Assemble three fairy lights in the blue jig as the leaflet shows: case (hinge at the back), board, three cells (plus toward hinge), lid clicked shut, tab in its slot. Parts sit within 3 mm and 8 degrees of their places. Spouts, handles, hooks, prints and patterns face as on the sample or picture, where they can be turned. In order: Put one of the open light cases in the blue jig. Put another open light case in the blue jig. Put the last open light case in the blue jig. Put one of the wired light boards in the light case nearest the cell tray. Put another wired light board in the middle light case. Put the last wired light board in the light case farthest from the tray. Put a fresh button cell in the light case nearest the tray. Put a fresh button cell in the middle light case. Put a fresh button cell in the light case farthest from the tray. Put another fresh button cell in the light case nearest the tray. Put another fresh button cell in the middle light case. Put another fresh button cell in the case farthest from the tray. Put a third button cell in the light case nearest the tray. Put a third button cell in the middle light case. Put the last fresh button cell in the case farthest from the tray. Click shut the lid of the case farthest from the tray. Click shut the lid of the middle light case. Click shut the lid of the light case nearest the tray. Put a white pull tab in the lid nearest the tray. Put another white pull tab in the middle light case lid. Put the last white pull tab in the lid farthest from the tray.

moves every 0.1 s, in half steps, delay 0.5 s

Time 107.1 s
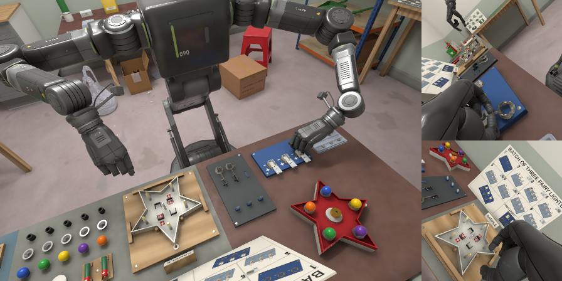C547 R432616336500600500567500425017t515524624i515569625m507543574r490540566l479539560e349565395 L567656377481598491594521528000t517462605i519447608m507455562r490458556l478458551e603580453

L497500499498496504500
hold
hold
hold
L500498500501498497500
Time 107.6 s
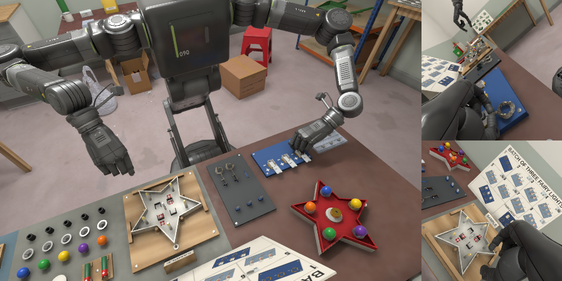C547 R432616336500600500567500425017t515524624i515569625m507543574r490540566l479539560e349565395 L566656377477597488591526533000t517462605i519448608m507455562r490458556l478458551e603581455

L498500501501496494500
L498500501500498493500
L500502500500500493500
L500500500500500493500
L500500500500498493500
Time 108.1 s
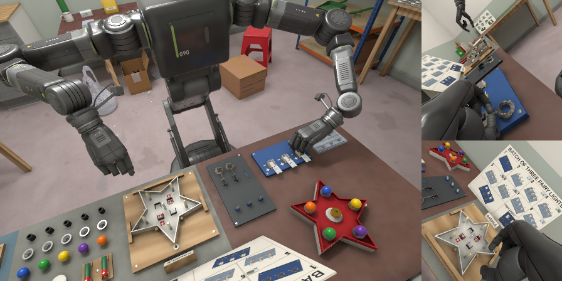C547 R432616336500600500567500425017t515524624i515569625m507543574r490540566l479539560e348565395 L566656376476596487590527533000t517462605i519448608m507455562r490458556l478458551e603582455

hold
L501500502499500498500
hold
hold
hold
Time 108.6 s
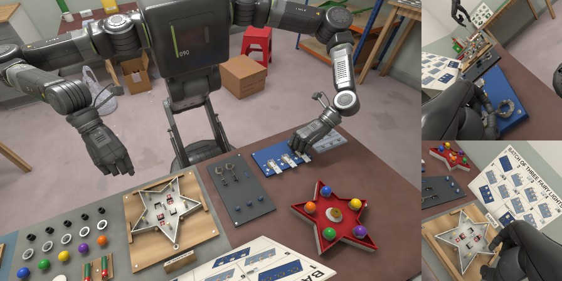C547 R432616336500600500567500425017t515524624i515569625m507543574r490540566l479539560e349565395 L566657376482598487591521535000t518462605i519448608m507455562r490458556l478458551e603580456

Lt501497499i501504497r500499500
Lt500499500i500501500r500499500
Lt500501500i500499500r500501500
Lt500502500i500499500r500501500
Lt500502500i500498500
Lt500503500i500497499
